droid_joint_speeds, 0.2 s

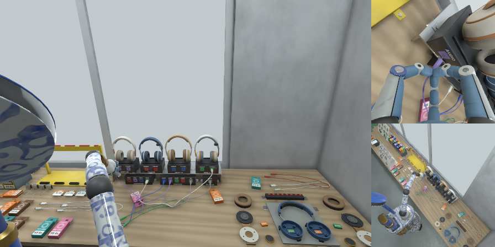R joints -34 45 -2 55 -30 55 115, 704 290 106, 61 -13 -78, 22 -92 33, 2, tips 0 -10 133, 6 4 130, -7 7 132. Torso joints 326. Base. Camera -312 -239 784, 94 8 -33, 7 -100 -4

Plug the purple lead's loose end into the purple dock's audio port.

[0.01, 0.02, 0.00, -0.02, 0.01, -0.01, -0.01, 1.00, 0.000, 0.000, 0.000, 0.000, 0.000, 0.000, 0.000, 0.000, 0.000, 0.000, 0.000, 0.000, 0.00]
